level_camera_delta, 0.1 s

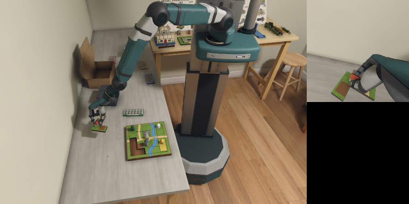R -309 771 704, -7 90 -44, -99 0 14, 6, tips 16 32 124, 16 60 125, 7 45 63. Base. Camera 863, -2 67 74, 100 3 0

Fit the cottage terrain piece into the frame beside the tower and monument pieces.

R544495465501491500494t502511497i502489496m500500500 B500500500
